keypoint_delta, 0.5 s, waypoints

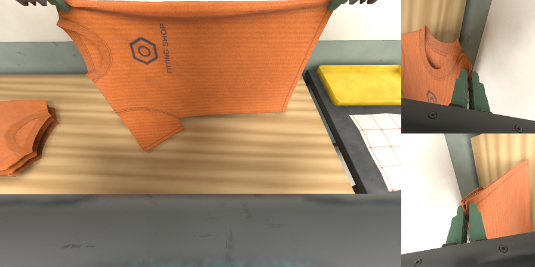R 316 202 502, 0 83 56, 1 56 -83, 6. L -326 202 497, -1 83 56, 0 -56 83, 5. Base. Head 0 57. Camera 572, 0 84 54, 100 0 0

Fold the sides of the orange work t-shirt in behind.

R502422514500463536500477536 L499422513499463535499476535 B500500500
